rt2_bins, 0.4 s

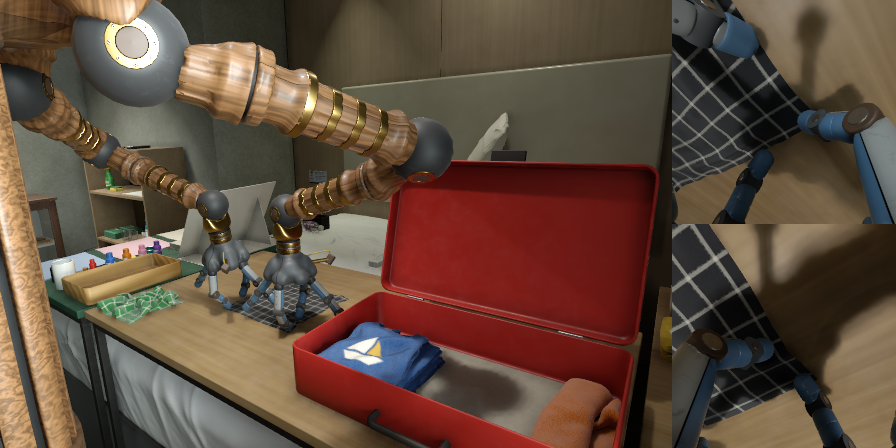R 517 -24 18, 0 0 -100, -96 -28 0, 37, tips 0 -28 178, 144 0 159, 0 28 178, -142 0 161. L 512 208 25, 16 3 -99, -97 -16 -17, 43, tips 0 32 180, 146 0 157, 0 -30 179, -146 0 158. Base. Camera -184 -768 502, 75 63 -23, 64 -77 -4

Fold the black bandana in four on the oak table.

0 128 129 128 129 128 137 202 128 124 130 132 128 125 128 133 130 127 128 128 128 126 128 127 137 106 195 128 126 127 128 128 128 128 128 128 128 128 128 128 128 128
